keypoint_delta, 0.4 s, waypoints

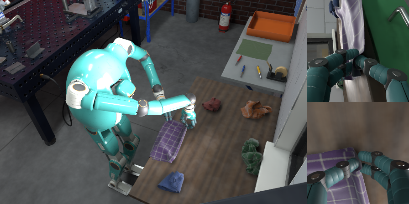R 162 1281 1083, 1 100 0, 86 -1 -52, 0, tips 0 -7 140, 12 8 143, -12 8 143. L 42 1283 1142, 28 31 -91, -9 95 29, 0, tips 0 5 142, 12 -6 144, -12 -7 144. Base. Camera 2078, -3 70 71, 100 4 0

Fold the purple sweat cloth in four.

R496500502t500512495i500489496m500489496 L500500500t500484491i500512494m500514494 B500500500
